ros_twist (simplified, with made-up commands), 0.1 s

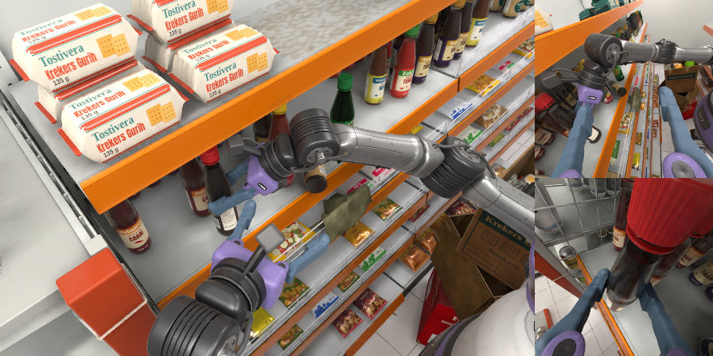R 563 233 1426, 52 61 -60, 72 -69 -8, 43. L 384 237 1507, 35 -88 -31, -94 -34 -11, 100. Camera 138 440 1952, 55 -41 -73, -66 -75 -7

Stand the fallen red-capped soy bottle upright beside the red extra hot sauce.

right_twist: {linear: {x: 0.039, y: 0.107, z: -0.060}, angular: {x: -0.08, y: -0.21, z: 0.07}}
right_gripper: {position: 0.034}
left_twist: {linear: {x: 0.000, y: 0.000, z: 0.000}, angular: {x: 0.00, y: 0.00, z: 0.00}}
left_gripper: {position: 0.100}
